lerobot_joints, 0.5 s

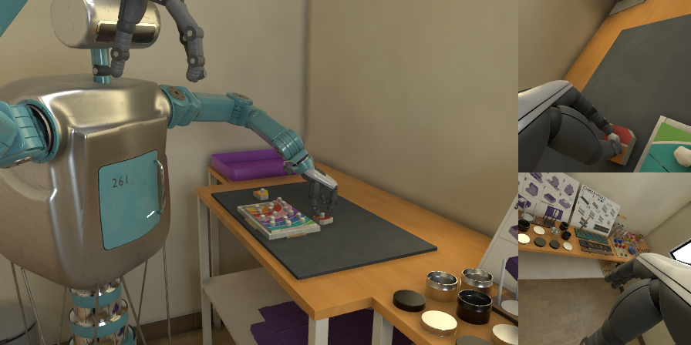R joints 123 53 -55 93 83 -115 36, 467 -322 474, 0 0 -100, 100 0 0, 96, tips 15 -12 123, 21 106 124, 4 106 125. L joints 58 82 -68 118 40 -61 73, 470 422 43, 0 0 -100, -93 -38 0, 3, tips 15 -32 125, 16 -58 126, 6 -43 74. Torso joints 270. Base. Camera 810 -779 496, -40 88 -26, 91 41 0
{"right_j1.pos": 123.1, "right_j2.pos": 52.5, "right_j3.pos": -55.0, "right_j4.pos": 93.0, "right_j5.pos": 82.8, "right_j6.pos": -114.8, "right_j7.pos": 36.4, "right_grip.pos": 100, "right_thumb_x.pos": 15.0, "right_thumb_y.pos": -12.0, "right_thumb_z.pos": 123.1, "right_index_x.pos": 21.2, "right_index_y.pos": 105.6, "right_index_z.pos": 124.3, "right_middle_x.pos": 4.0, "right_middle_y.pos": 106.3, "right_middle_z.pos": 125.3, "left_j1.pos": 58.3, "left_j2.pos": 81.8, "left_j3.pos": -68.1, "left_j4.pos": 118.0, "left_j5.pos": 40.1, "left_j6.pos": -60.8, "left_j7.pos": 72.7, "left_grip.pos": 3, "left_thumb_x.pos": 15.0, "left_thumb_y.pos": -32.2, "left_thumb_z.pos": 124.7, "left_index_x.pos": 15.8, "left_index_y.pos": -57.6, "left_index_z.pos": 125.9, "left_middle_x.pos": 6.2, "left_middle_y.pos": -43.3, "left_middle_z.pos": 74.2, "t1.pos": 269.7, "forward.pos": 0.0, "left.pos": 0.0, "turn_left.pos": 0.0}

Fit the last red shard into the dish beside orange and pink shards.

{"right_j1.pos": 123.1, "right_j2.pos": 52.5, "right_j3.pos": -55.0, "right_j4.pos": 93.0, "right_j5.pos": 82.8, "right_j6.pos": -114.8, "right_j7.pos": 36.4, "right_grip.pos": 100, "right_thumb_x.pos": 15.0, "right_thumb_y.pos": -12.0, "right_thumb_z.pos": 123.1, "right_index_x.pos": 21.2, "right_index_y.pos": 105.6, "right_index_z.pos": 124.3, "right_middle_x.pos": 4.0, "right_middle_y.pos": 106.3, "right_middle_z.pos": 125.3, "left_j1.pos": 59.1, "left_j2.pos": 82.3, "left_j3.pos": -67.4, "left_j4.pos": 118.7, "left_j5.pos": 41.5, "left_j6.pos": -61.7, "left_j7.pos": 71.8, "left_grip.pos": 0, "left_thumb_x.pos": 16.0, "left_thumb_y.pos": -40.6, "left_thumb_z.pos": 121.7, "left_index_x.pos": 17.3, "left_index_y.pos": -50.0, "left_index_z.pos": 122.9, "left_middle_x.pos": 6.3, "left_middle_y.pos": -43.5, "left_middle_z.pos": 68.5, "t1.pos": 269.7, "forward.pos": 0.0, "left.pos": 0.0, "turn_left.pos": 0.0}
